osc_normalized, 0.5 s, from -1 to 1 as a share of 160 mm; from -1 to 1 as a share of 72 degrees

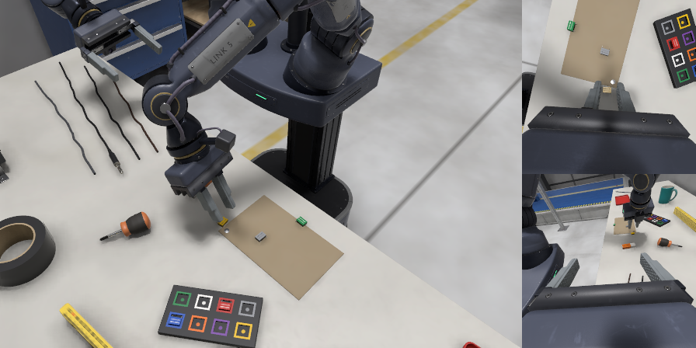R 456 -39 1036, -13 93 -36, 99 11 -6, 110. L 534 306 908, -7 42 -90, 98 17 1, 27. Camera 816 683 1486, -49 -48 -72, -70 72 0

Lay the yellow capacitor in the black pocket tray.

[0.000, 0.000, 0.000, 0.000, 0.000, 0.000, -1.00, -0.004, -0.005, -0.080, 0.001, 0.000, 0.002, 0.51]
